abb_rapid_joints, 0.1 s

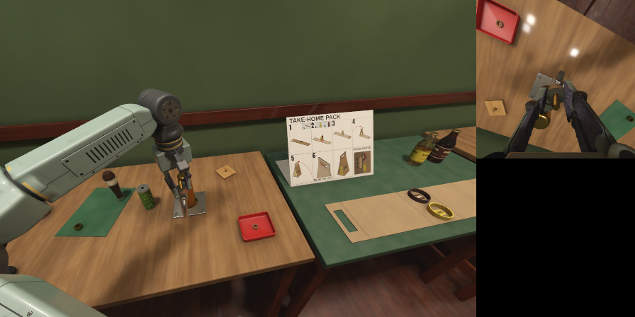R joints -66 105 72 110 70 101 109, 655 61 971, 0 0 -100, -39 92 0, 29. Torso joints 619. Base. Camera 241 -19 1363, 78 -18 -60, -22 -98 0
MoveAbsJ [-66.1,104.5,72.5,110.4,70.1,100.6,108.5], vmax, fine, tool0;
g_MoveTo 28.8;
Set_torso [618.9];
Set_base [0.0,0.0,0.0];

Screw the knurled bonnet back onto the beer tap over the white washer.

MoveAbsJ [-66.0,104.5,72.5,110.5,70.0,100.6,135.3], vmax, fine, tool0;
g_MoveTo 0.0;
